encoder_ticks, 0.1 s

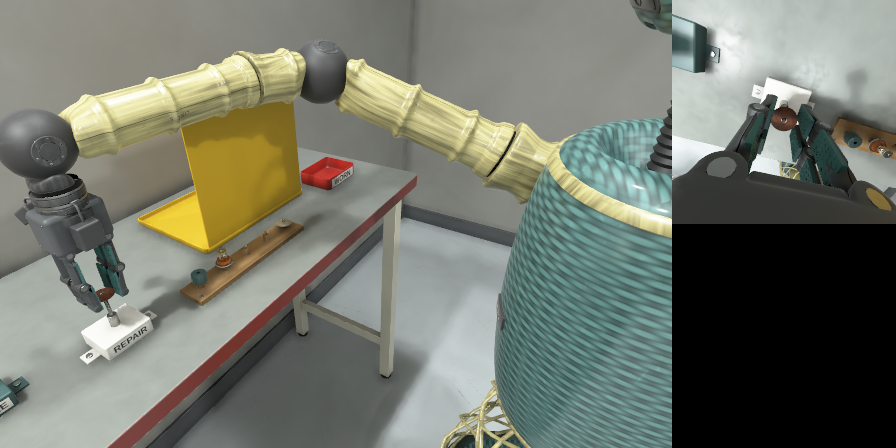R joints 113 9 77 74 115 88 -98, 805 143 103, 0 0 -100, -35 -94 0, 29. Torso joints 444. Base. Camera 334 537 502, 21 -83 -52, -98 -22 -4
3337,2146,2918,2888,3354,3046,935,29,444,0,0,2048

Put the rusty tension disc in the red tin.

3356,2161,2926,2900,3363,3064,935,12,444,0,0,2048
